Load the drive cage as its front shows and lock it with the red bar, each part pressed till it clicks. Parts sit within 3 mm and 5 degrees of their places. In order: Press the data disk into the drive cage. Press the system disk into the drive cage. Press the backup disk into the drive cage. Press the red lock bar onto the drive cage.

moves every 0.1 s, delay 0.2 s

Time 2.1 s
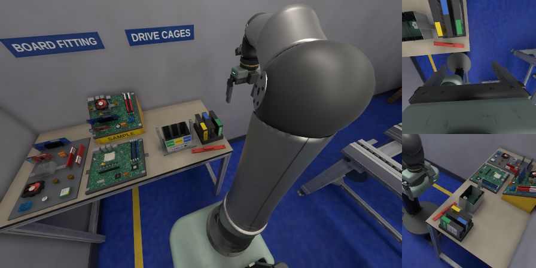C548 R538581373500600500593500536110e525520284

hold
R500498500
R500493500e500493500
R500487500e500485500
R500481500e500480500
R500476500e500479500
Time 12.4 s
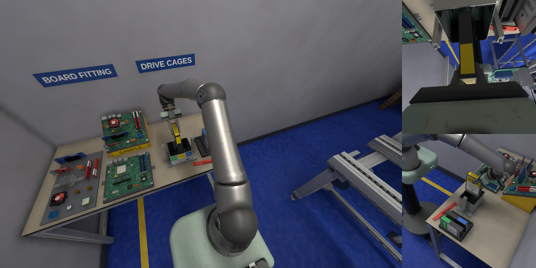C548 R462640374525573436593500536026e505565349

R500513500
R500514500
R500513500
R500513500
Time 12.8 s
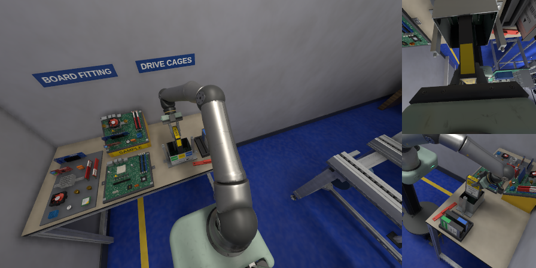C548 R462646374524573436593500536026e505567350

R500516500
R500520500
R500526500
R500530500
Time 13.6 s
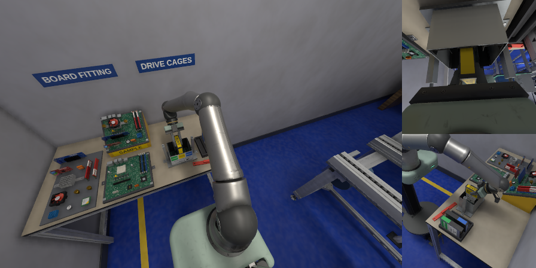C548 R462665374524573436593500536026e502577355

hold
hold
R500505499
R500499500
R500498500
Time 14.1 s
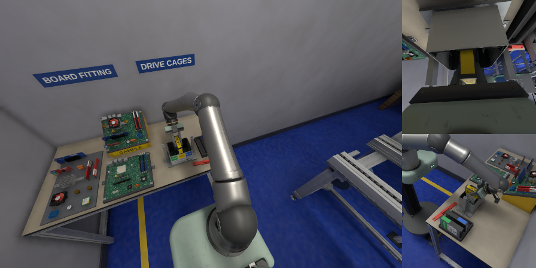C548 R462665374524573436593500536026e502577355

hold
hold
R500499500500500500510
R500499500500500500506
hold
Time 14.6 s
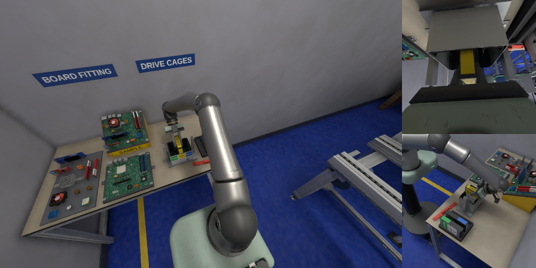C548 R462665374524573436593500536035e502576355

hold
R500495500e503500501
R500486500
R501475501503500501500
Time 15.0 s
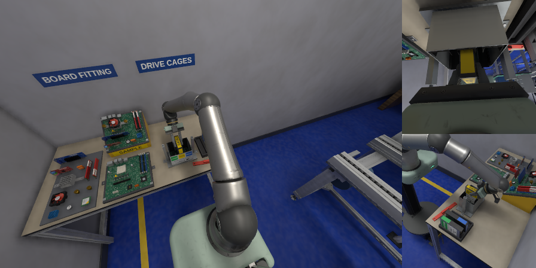C548 R462664374524573436593500536032e503576355

R502466502509500504500
R507464504515500506500
R511467506519500507500
R515471507520500507500
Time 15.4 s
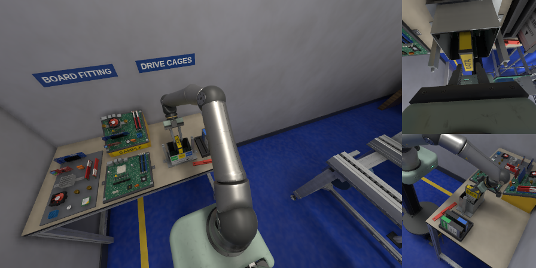C548 R464650375520582446593500536032e508562348

R521475508521500508500
R527480509521500508500
R531485509521500508500e527464459
R532490510521500508500e525469459
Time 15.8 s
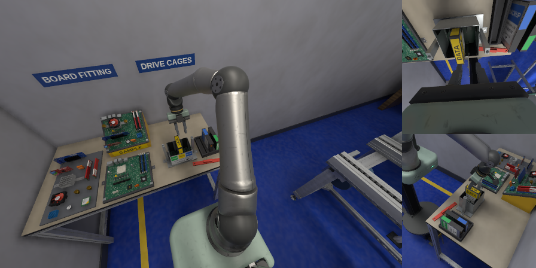C548 R473639379509596475593500536032e519542331

R534495510521500508500
R534499510520500508500
R534502510520500508500
R534506511521500508500
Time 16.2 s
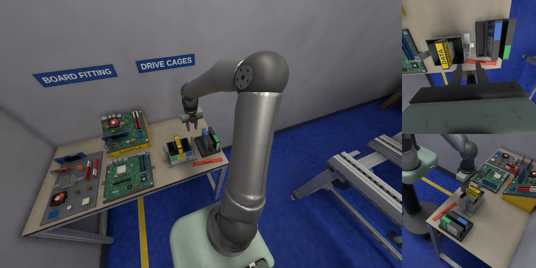C548 R488637383497600507593500536032e528530313

R533509511521500508500
R533512510521500508500
R532514510521500508500
R529517510521500508500
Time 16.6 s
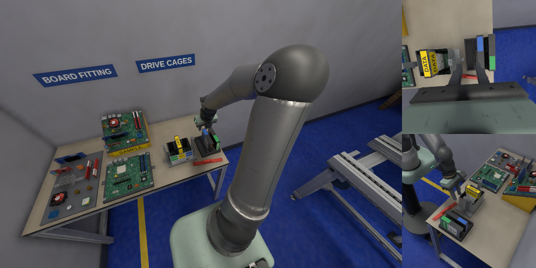C548 R505642388484590541593500536032e534526303

R527519509521500508500
R524522508522500508500
R520524507522500508500e532525532
R516526506519500507500e533531536
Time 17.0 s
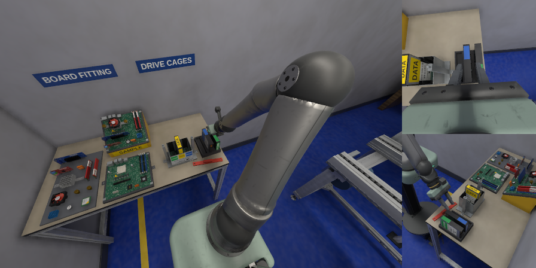C548 R516651392473569567593500537032e547531308

R512527504515500505500e534536535
R508524503510501503500
R503518501
R500510500
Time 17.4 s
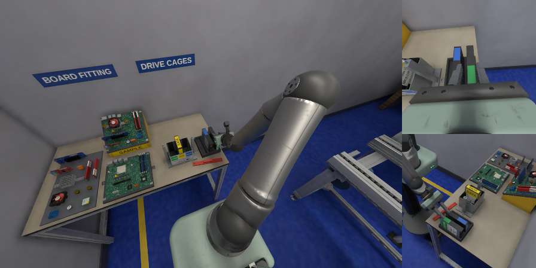C548 R520661393470554579593500536032e561545322

R501504500
hold
hold
hold
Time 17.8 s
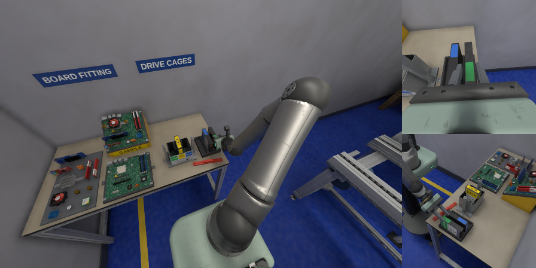C548 R521664393470553579593499536032e562548325

R500509501500500501500
R500519501
R500527501
R500531500
R500528500
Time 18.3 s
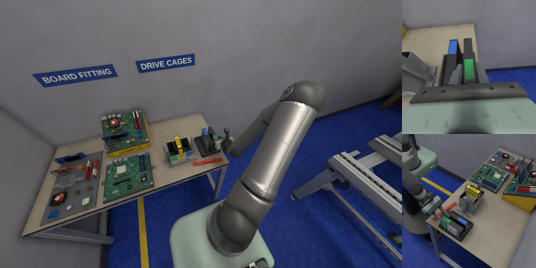C548 R521673393469553579593500536032e565555331

R501521500
R499511499
hold
hold
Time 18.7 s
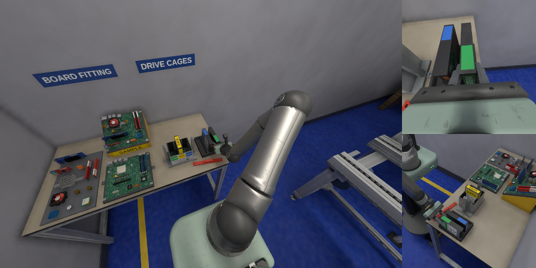C548 R521680393469553579593500536032e567564337

R501500500500500500468
hold
hold
hold
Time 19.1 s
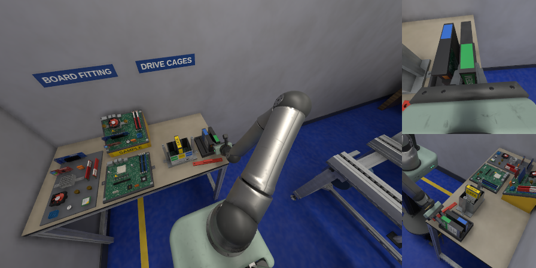C548 R521680393469553579593500536026e567564337

R500499500
R500491500
R500481500
R500468500
R500458500e491464471
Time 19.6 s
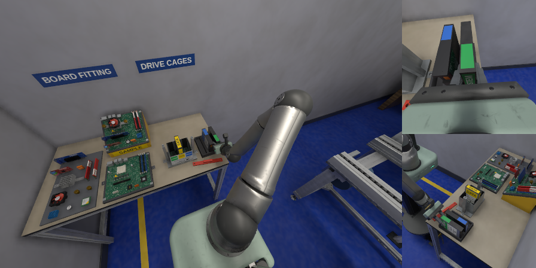C548 R521677393469554579593500536026e566560334

R500453500e489463465
R500456500
R500467500
R499478500
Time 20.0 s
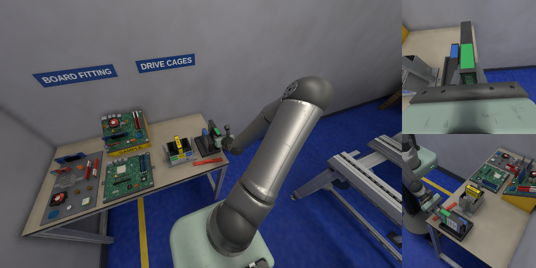C548 R521658393469554578593500536026e560543320

R500489500
R500496500
hold
hold
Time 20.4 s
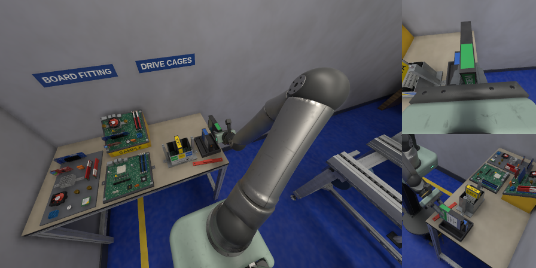C548 R521653393469554579593500536026e558539315

R497489499497502499500
R494478498491505497500
R487466496486508495500
R481459494483509495500
R474457492481509495500
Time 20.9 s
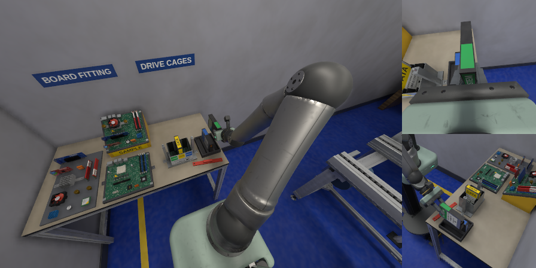C548 R519647392476563574595500531026e544529305

R469459491480509496500
R463461490480507497500
R461464489480506497500
R459467489480505497500
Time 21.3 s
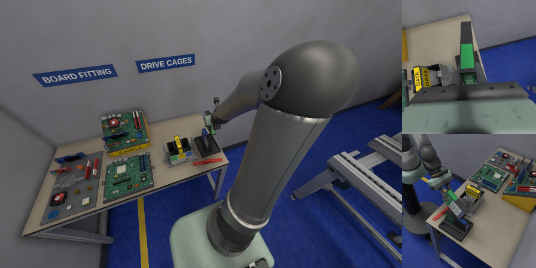C548 R507629388491585552598500517026e526521289

R457470489480503498500
R454474489480500498500
R452478488479499498500
R450485487478497497500
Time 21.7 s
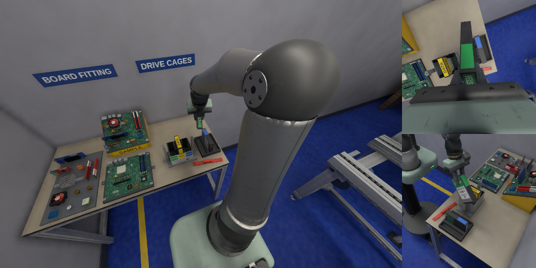C548 R486614382498598518599500511026e523523295

R449494487478495497500
R451508488478493497500
R455521488478491496500
R465533490478490495500
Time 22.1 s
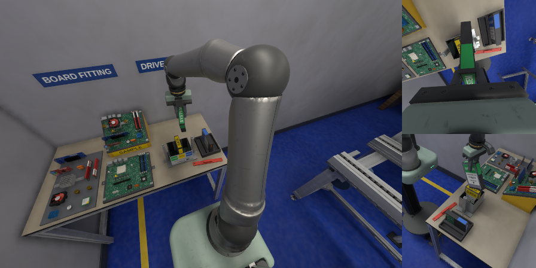C548 R466610376502599488599500517026e517532317

R475542491479490495500
R485543493482491495500
R492538495487493496500
R497528498494497498500
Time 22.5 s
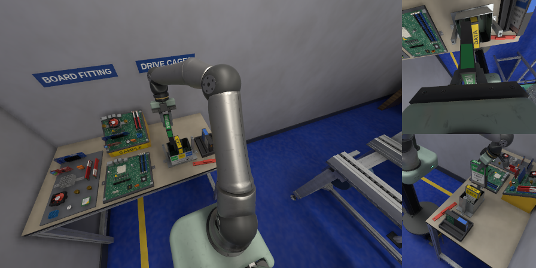C548 R453626372514589457595500531026e505550338

R500517500
R500506500
hold
R500499500
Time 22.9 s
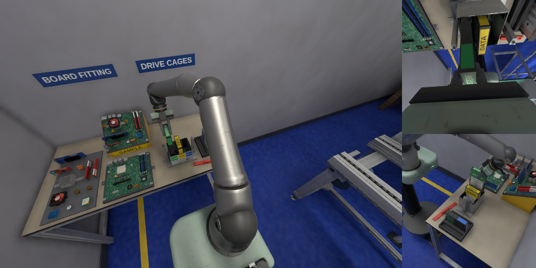C548 R451638371519585451593500536026e503556342

R501499500499500500500
hold
R500499500
R500502500
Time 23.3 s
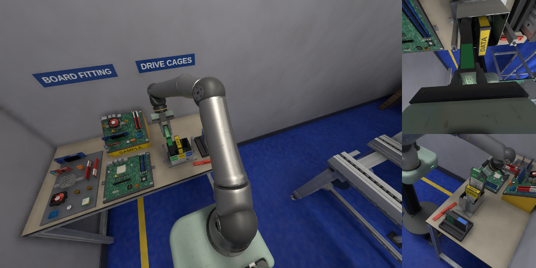C548 R451638371519585450593500536026e503556343

R500507500
R500511500499500500500e502507506
R500513500
R500514500
